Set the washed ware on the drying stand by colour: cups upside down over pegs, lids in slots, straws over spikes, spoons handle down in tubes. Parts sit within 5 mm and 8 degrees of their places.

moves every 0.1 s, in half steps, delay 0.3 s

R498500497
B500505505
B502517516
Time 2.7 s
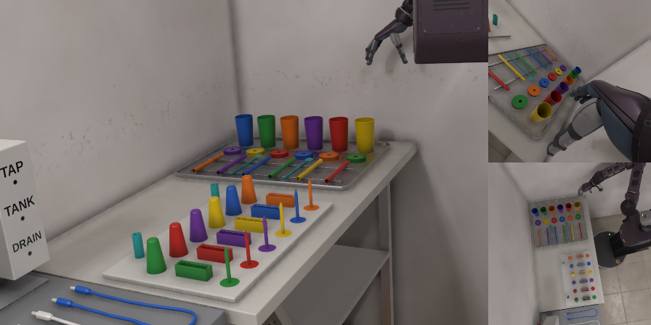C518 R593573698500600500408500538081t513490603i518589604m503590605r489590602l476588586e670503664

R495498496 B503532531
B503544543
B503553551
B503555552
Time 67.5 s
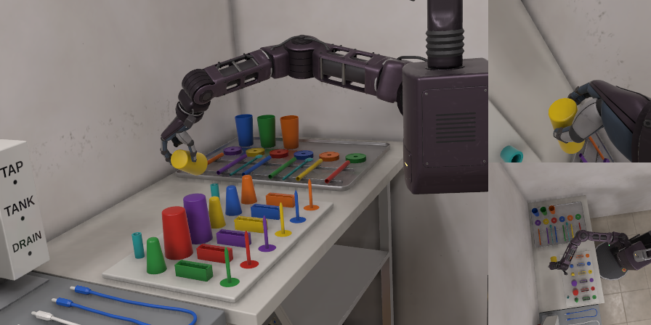C518 R453608617515597518406509533043t513509604i520565605m505565605r492535548l482535543e530555627

R527472455462492509500e533508531
R525472454462490509500
R525472454462490509500
R528472454459490508500
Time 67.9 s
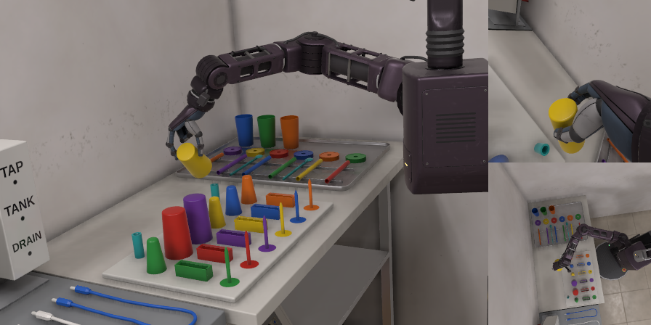C518 R459602607508599489403511524043t513509604i520565605m505566605r492536547l482535543e539555636

R528472454460490510500
R527472455460490510500
R525474454462490509500
R525478454462490509500
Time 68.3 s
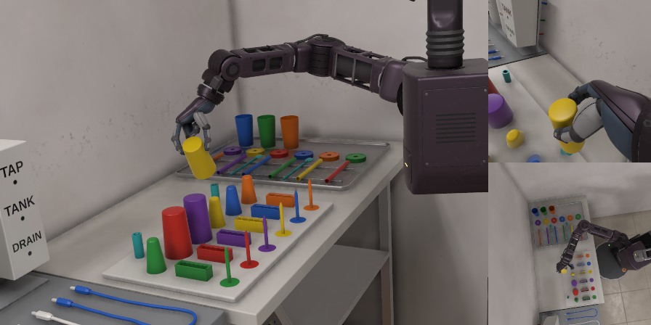C518 R464596597504593463401510514043t512509604i520565605m505566605r492536547l482535543e545559642

R525484454460490510500
R525492457460490510500
R523508461462490509500
R519530466463490507500
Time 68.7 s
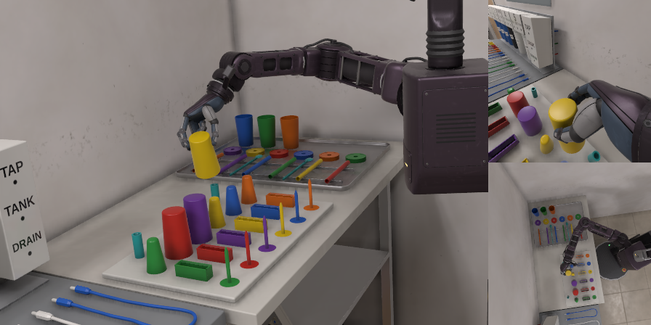C518 R468592589502582443400507506043t512509604i520565605m505566605r492536547l482535543e549562645

R512544476470492507500
R506546488481496504500
R504536495491498502500
hold
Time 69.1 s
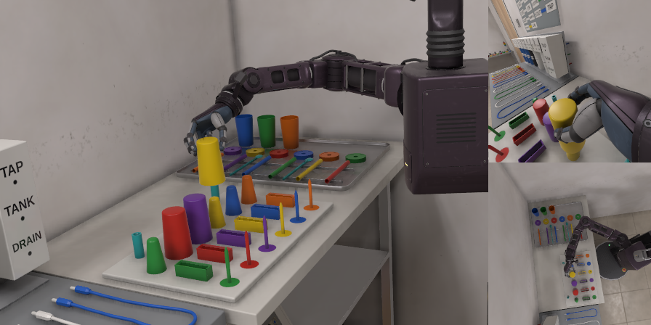C518 R472594581502565424400501498043t512509604i520565605m505566605r492536547l482535543e553569647

hold
hold
R499504496504500499500e497488500
R498510497507500500500e493486498
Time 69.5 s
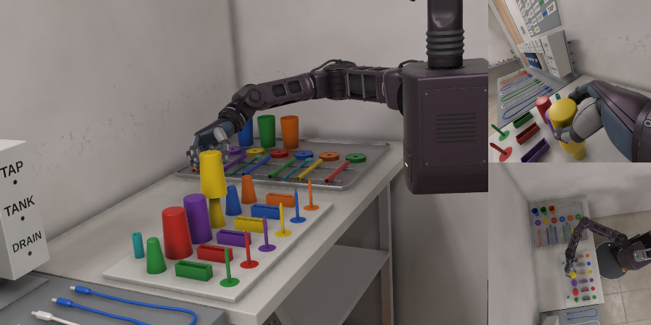C518 R472600580502560420400500497043t512509604i520565605m505566605r492536547l482535543e554575648

R498524497507500500500e496498498
R500538497
R502548496
R502550499
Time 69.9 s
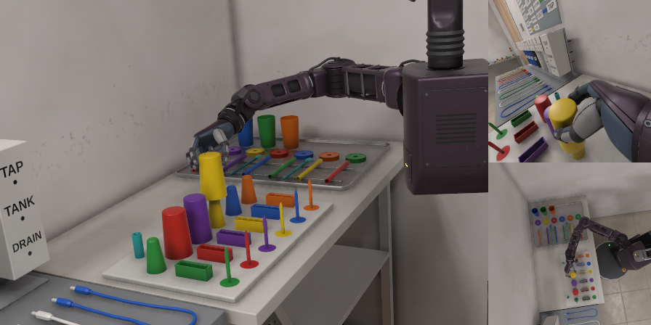C518 R472601580503562422400500497043t512509604i520565605m505566605r492536547l482535543e553574647

R502548499
R502546499
R500538497
R500526497
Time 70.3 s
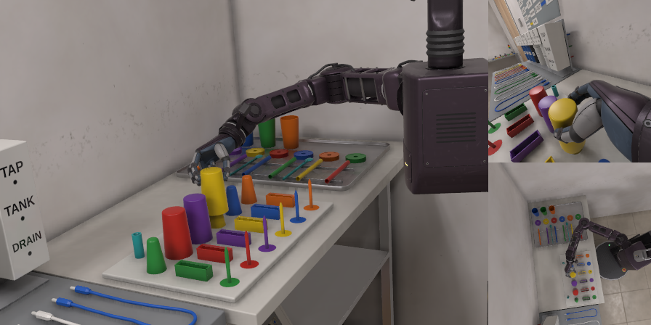C518 R472611580503563422400501497043t512509604i520565605m505566605r492536547l482535543e553577647

R500512497
hold
hold
hold
